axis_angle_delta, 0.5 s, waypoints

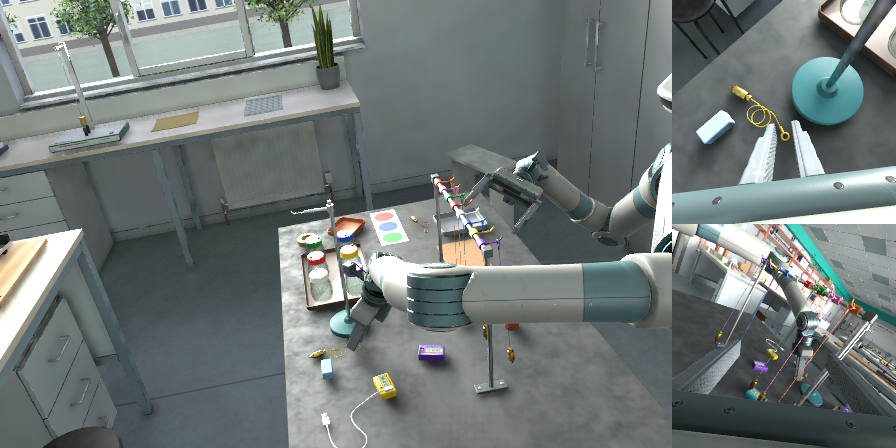R 488 -138 232, 25 97 -7, 90 -20 39, 128. L 764 177 21, 43 -4 -90, -9 -100 0, 24. Base. Camera 219 1144 932, 43 -77 -46, -90 -41 -15

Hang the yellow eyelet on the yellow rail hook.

right position: -0.1 -0.1 0.0; rotation: -0.20 -0.98 0.03 0.1
left position: 0.0 0.0 -0.4; rotation: 0.51 0.16 0.85 0.2
base: 0.0 0.0 0.0
